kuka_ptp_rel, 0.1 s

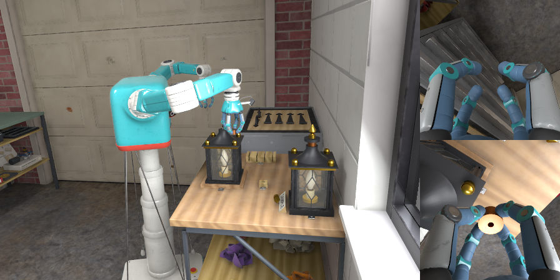R joints 76 84 -60 118 -77 93 -5, 386 -341 269, 1 0 -100, -54 -84 0, 22, tips 0 -17 123, 18 0 124, 0 19 123, -17 0 123. L joints 66 94 -57 128 -78 88 -139, 340 369 236, 0 1 -100, -98 17 0, 33, tips 0 23 123, 23 0 123, 0 -23 123, -23 0 123. Torso joints 525. Base. Camera 170 -1642 645, 9 95 -30, 99 -11 -6

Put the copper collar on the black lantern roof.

R: PTP_REL {A1 2.87, A2 -2.26, A3 -0.52, A4 0.84, A5 1.57, A6 0.70, A7 2.34}
R: GRIP(7.5)
L: PTP_REL {A1 0.01, A2 0.00, A3 0.01, A4 0.05, A5 0.00, A6 0.00, A7 0.05}
L: GRIP(33.0)
